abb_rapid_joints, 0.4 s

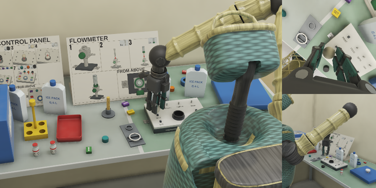R joints 133 21 49 117 120 55 43, 608 2 108, 1 1 -100, 48 -87 0, 36. Torso joints 507. Camera -678 508 1109, 78 -27 -57, -30 -95 4
MoveAbsJ [132.6,20.6,49.0,117.4,120.4,55.3,43.5], vmax, fine, tool0;
g_MoveTo 35.6;
Set_torso [507.1];

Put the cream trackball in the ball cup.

MoveAbsJ [135.4,30.0,44.1,121.8,117.4,57.0,38.7], vmax, fine, tool0;
g_MoveTo 29.9;
